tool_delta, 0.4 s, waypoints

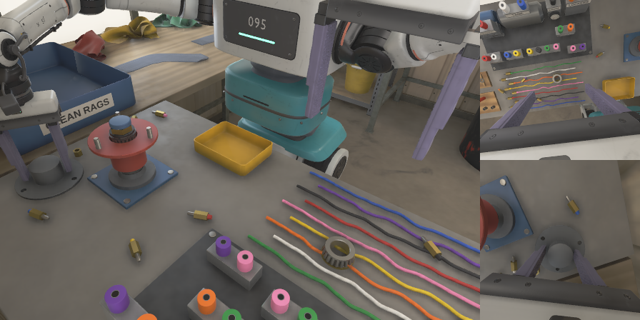R -406 448 527, 0 100 0, -93 0 -38, 72. L 157 208 337, 0 100 0, -77 0 63, 128. Base. Camera 1326, 1 62 79, 100 -2 0

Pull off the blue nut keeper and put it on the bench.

R500500496500500500502 L500500500 B500500500
